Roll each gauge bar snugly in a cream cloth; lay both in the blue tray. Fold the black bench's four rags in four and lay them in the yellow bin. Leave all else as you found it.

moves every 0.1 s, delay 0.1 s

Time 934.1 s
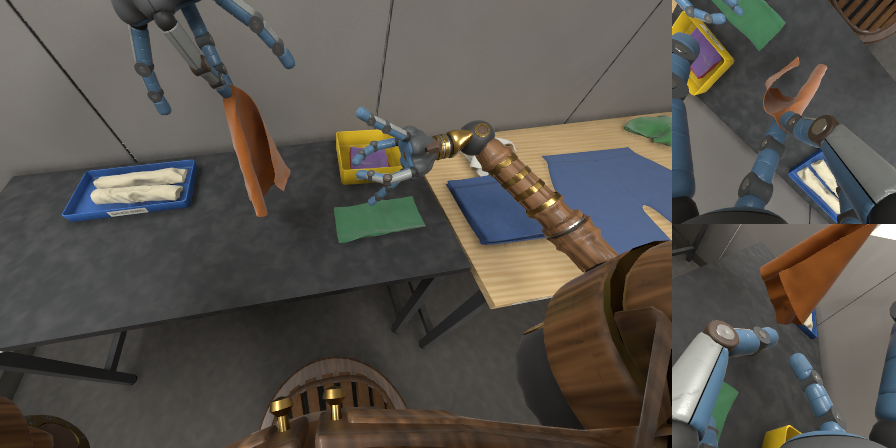C554 R515610373403518484484500599025t500478679i644500660m500522679r354500657e640623299 L452555363525597504516500401000t500508680i616500677m501493683r385500677e357521298 E490554

hold
hold
hold
hold
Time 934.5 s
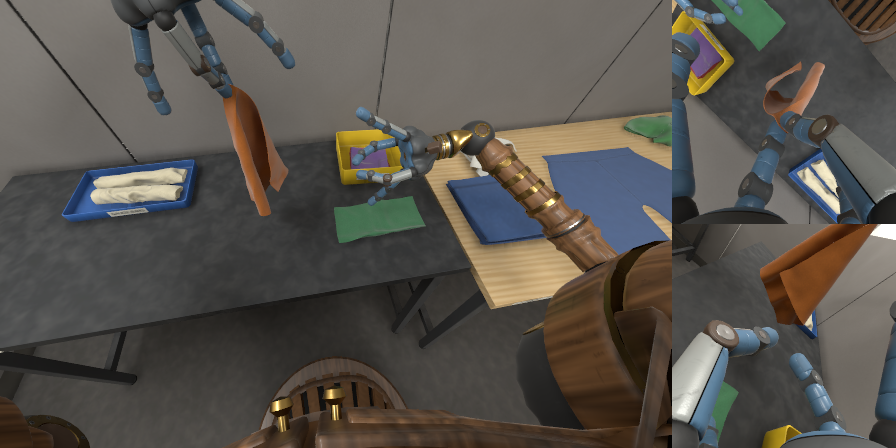C554 R515610373403518484484500599025t500478679i644500660m500522679r354500657e640623299 L452555363525597504516500401000t500508680i616500677m501493683r385500677e357521298 E490554

hold
hold
hold
hold
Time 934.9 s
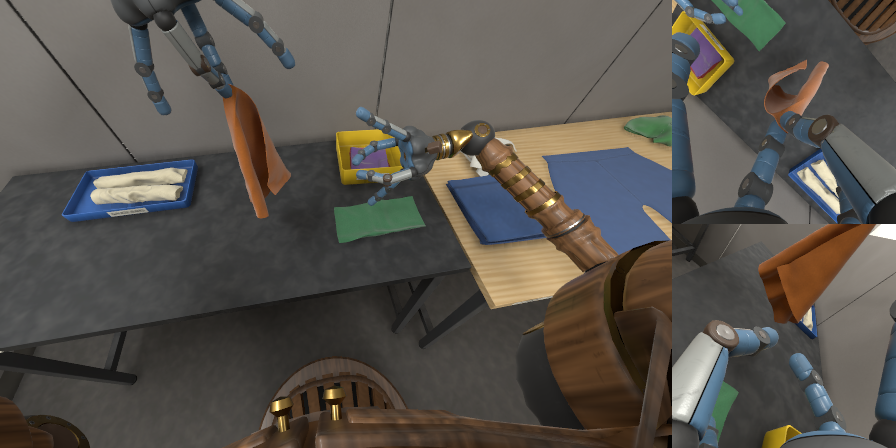C554 R515610373403518484484500599025t500478679i644500660m500522679r354500657e640623299 L452555363525597504516500401000t500508680i616500677m501493683r385500677e357521298 E490554

hold
hold
hold
hold
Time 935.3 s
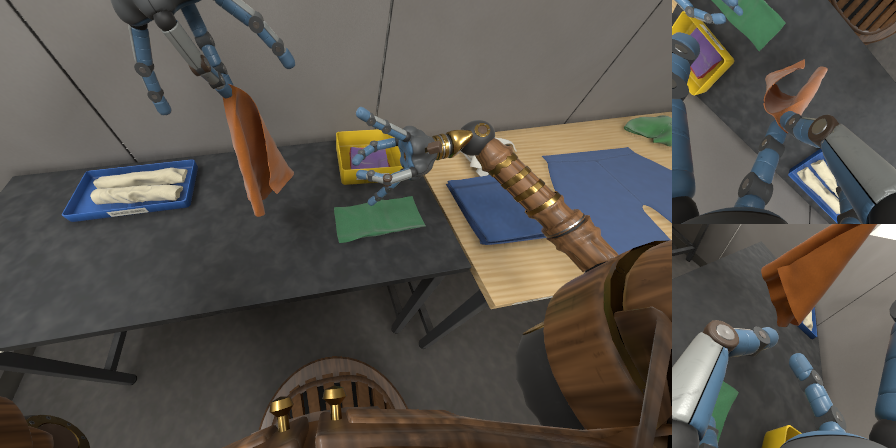C554 R515610373403518484484500599025t500478679i644500660m500522679r354500657e640623299 L452555363525597504516500401000t500508680i616500677m501493683r385500677e357521298 E490554

hold
hold
hold
hold
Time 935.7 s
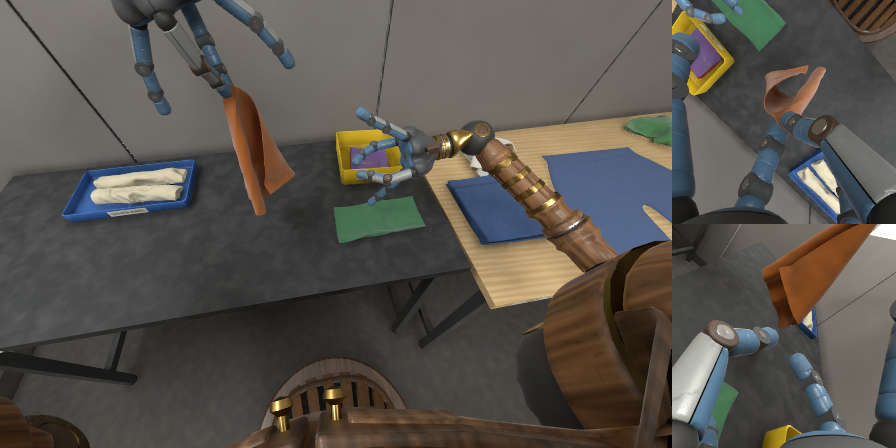C554 R515610373403518484484500599025t500478679i644500660m500522679r354500657e640623299 L452555363525597504516500401000t500508680i616500677m501493683r385500677e357521298 E490554

hold
hold
hold
hold
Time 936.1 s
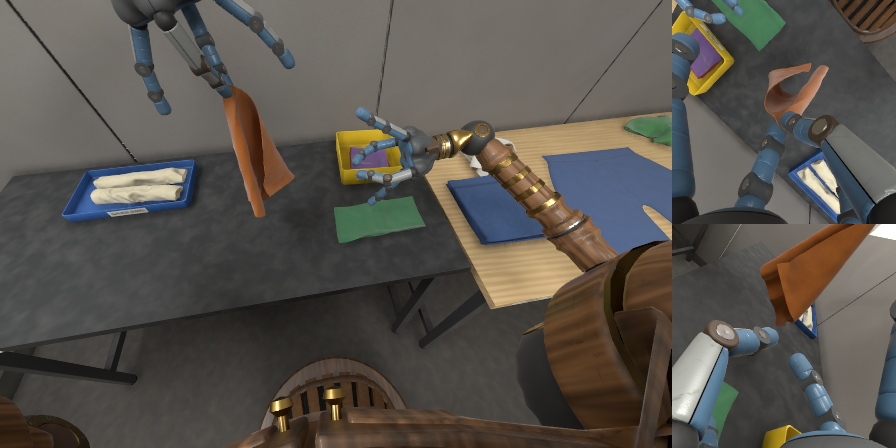C554 R515610373403518484484500599025t500478679i644500660m500522679r354500657e640623299 L452555363525597504516500401000t500508680i616500677m501493683r385500677e357521298 E490554

hold
hold
hold
hold
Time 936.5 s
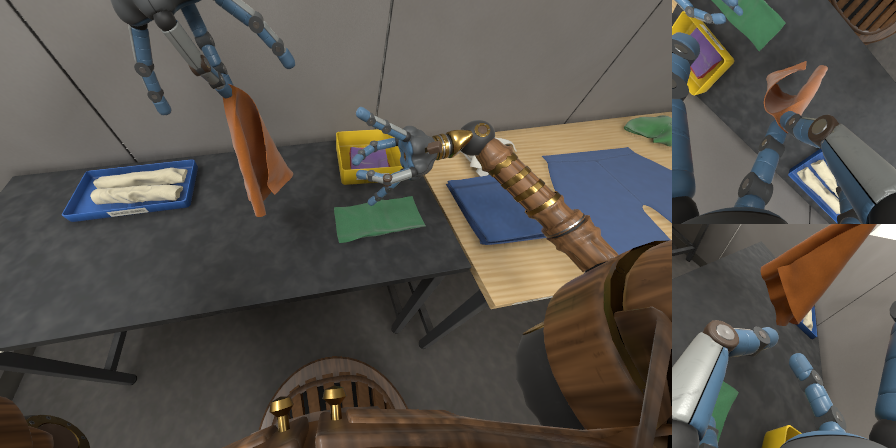C554 R515610373403518484484500599025t500478679i644500660m500522679r354500657e640623299 L452555363525597504516500401000t500508680i616500677m501493683r385500677e357521298 E490554

hold
hold
hold
hold
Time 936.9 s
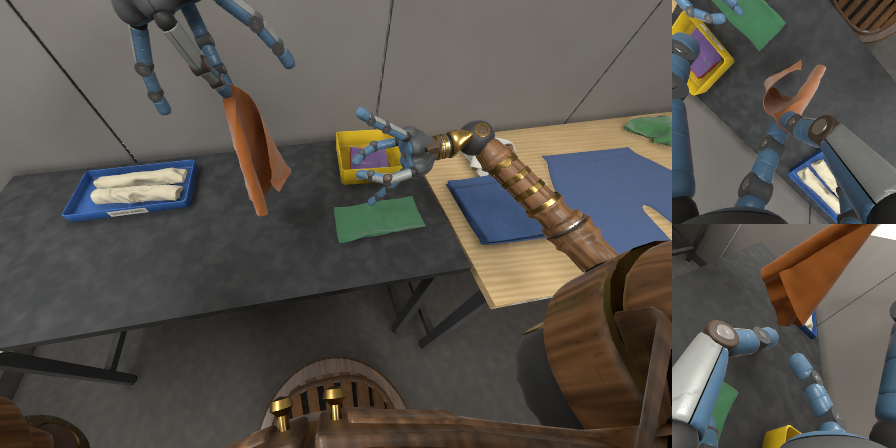C554 R515610373403518484484500599025t500478679i644500660m500522679r354500657e640623299 L452555363525597504516500401000t500508680i616500677m501493683r385500677e357521298 E490554

hold
hold
hold
hold
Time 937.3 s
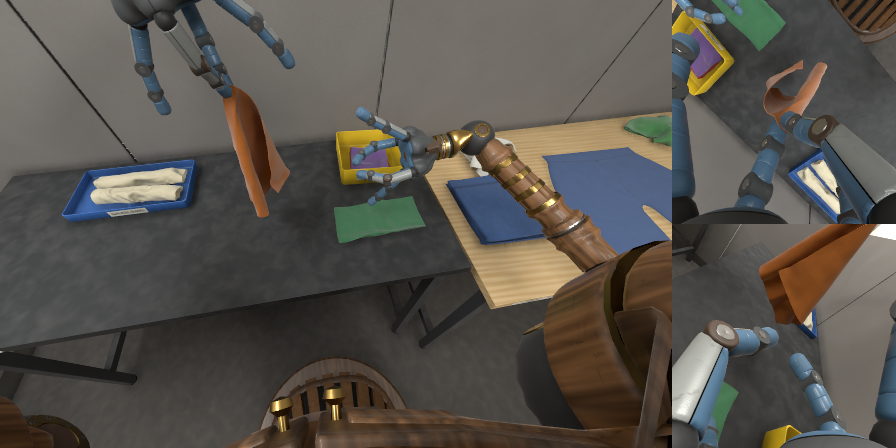C554 R515610373403518484484500599025t500478679i644500660m500522679r354500657e640623299 L452555363525597504516500401000t500508680i616500677m501493683r385500677e357521298 E490554

hold
hold
hold
R498499499501499500500 L500499498500497499500
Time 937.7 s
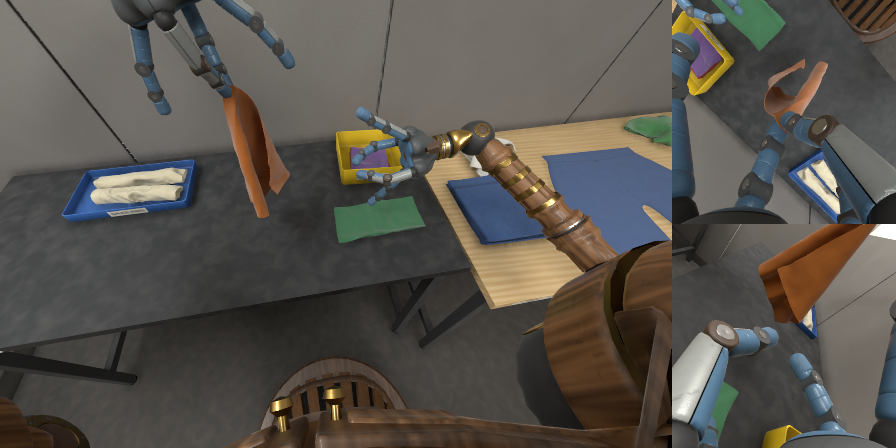C554 R515610373403518484484500599025t500478679i644500660m500522679r354500657e640623299 L452555363525597504516500401000t500508680i616500677m501493683r385500677e357521298 E490554

R496499499 L500499498500494499500
R494499498502500500500 L499499497501492500500
R493499498502500501500 L500499496501491500500e499503501
R493498498502500501500 L500499496500489500500e499510506
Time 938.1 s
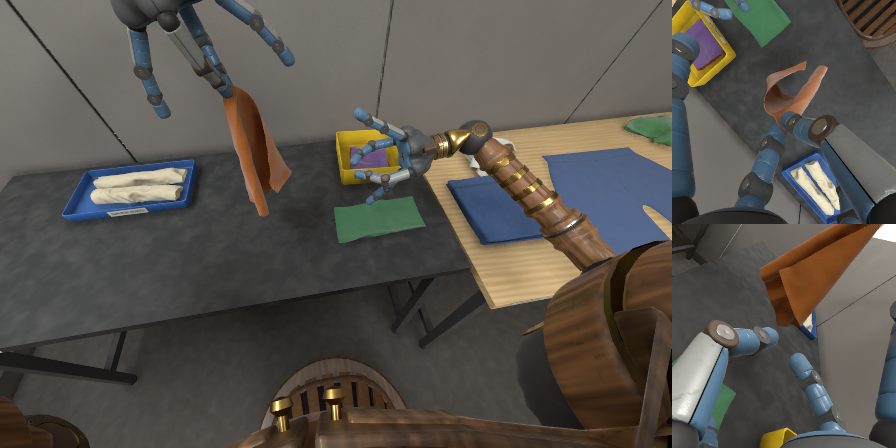C554 R514610373403518484483497599025t500478679i644500660m500522679r354500657e640623300 L452555362525597507526500403000t500508680i616500677m501493683r385500677e357520297 E490554

R492498499503499500500 L500500497500488500500e499505502
R492499498503499500500 L500500497500488500500
R492499498503500501500 L500499496500487500500e499502500
R492498498503500501500 L500499496500487500500e499509505
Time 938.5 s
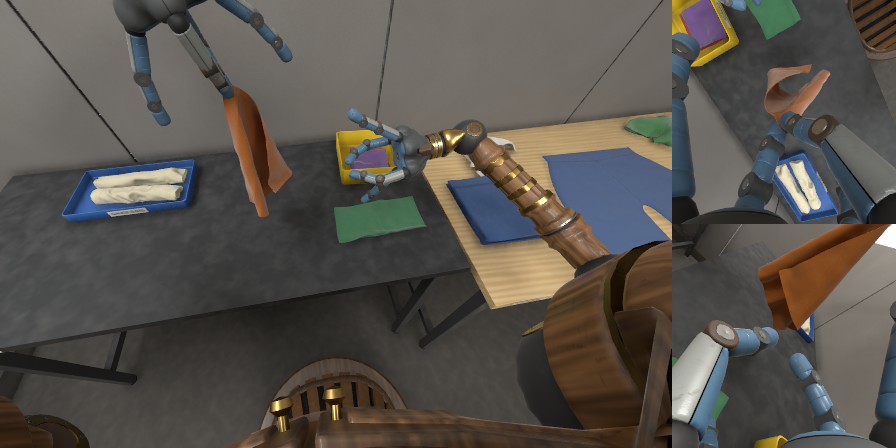C554 R511610372403518484482494598025t500478679i644500660m500522679r354500657e638624302 L453555362523597511543500410000t500508680i616500677m501493683r385500677e356520296 E490554

R492498498 L500499497500488500500e500505503
R492498499502500500500 L500499497500488500500
R492498498503499500500 L500499496500488500500
R492498498503499501500 L500499496500487500500e500500501
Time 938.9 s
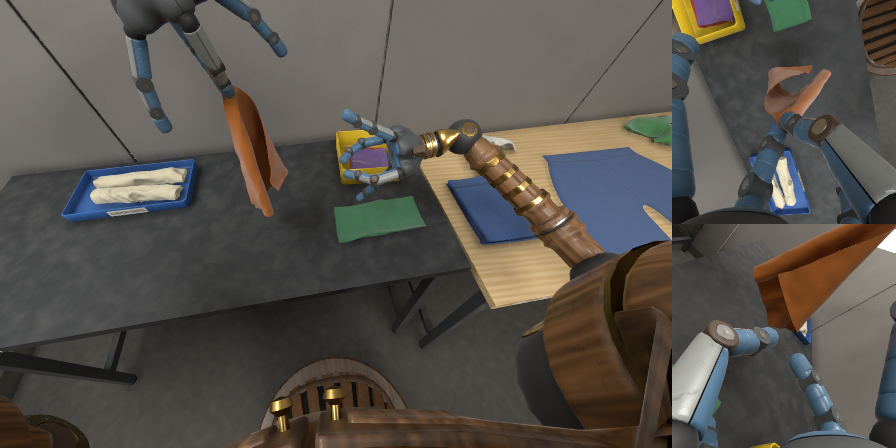C554 R507609372403518484482490598025t500478679i644500660m500522679r354500657e637624303 L453555361521597515560500420000t500507680i616500677m501493683r385500677e356521296 E490554

R492499499503500501500 L500499496500487500500e500508506
R492499499503500500500 L500500497500488500500e501504504
R492499498503500500500 L500500497500488500500
R492498498503500500500 L500499496500488500500
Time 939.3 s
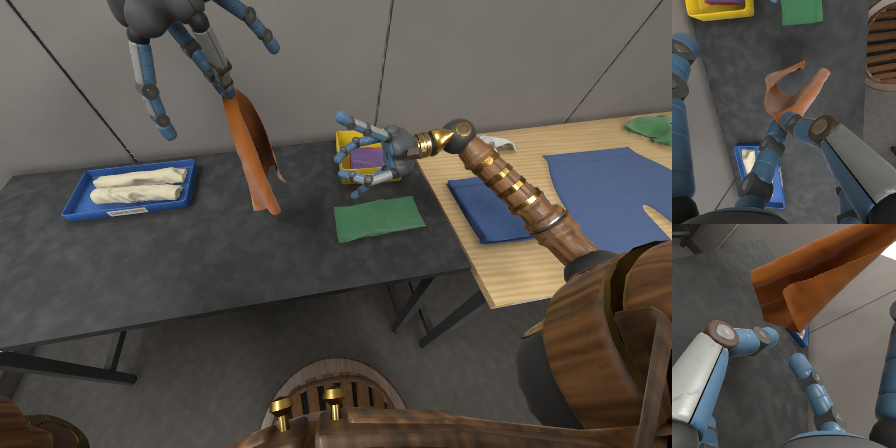C554 R504609372403518484481485597025t500478679i644500660m500522679r354500657e635625305 L453555360517597519574500433000t500507680i616500677m501493683r385500677e356521296 E490554

R492498498503499501500 L500499496501488500500e502499502
R493498499 L500499497500487500500e502507509
R492499499502500500500 L500500497500487500500
R492499499503500500500 L501500497500488500500
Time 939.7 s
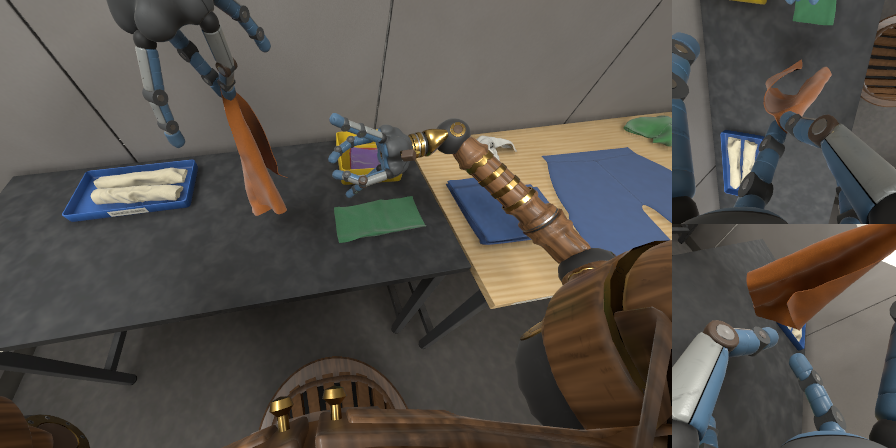C554 R500609372403517484481482596025t500478679i644500660m500522679r354500657e634626307 L453555360513597522586500449000t500508680i616500677m501493683r385500677e356520297 E490554

R492499498503500501500 L501499496500488500500e504494500
R492498498503500501500 L501498496500488500500e504501505
R492498498503499500500 L501499497500488500500e504506510
R492499499503499500500 L500500497500487500500
